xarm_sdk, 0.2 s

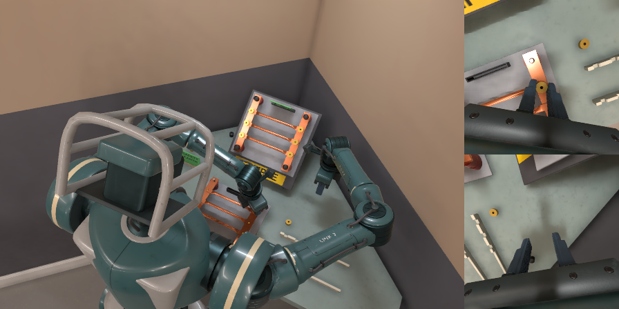R 550 -263 121, 0 1 -100, 100 -1 0, 38. L 395 -95 69, 15 -10 -98, -55 -84 1, 19. Base. Camera -228 -315 1178, 56 28 -78, 47 -88 2
right.set_servo_cartesian([549.8, -263.4, 121.4, 179.8, -0.5, 89.7])
right.set_gripper_position(290)
left.set_servo_cartesian([394.9, -95.1, 69.2, 179.6, -10.4, -33.0])
left.set_gripper_position(147)
base.move(0.0, 0.0, 0.0)

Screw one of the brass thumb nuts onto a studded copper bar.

right.set_servo_cartesian([549.9, -263.4, 121.7, 179.8, -0.5, 89.7])
left.set_servo_cartesian([395.7, -94.6, 68.2, 180.1, -10.2, -61.7])
left.set_gripper_position(0)
base.move(-0.1, 0.0, 0.0)
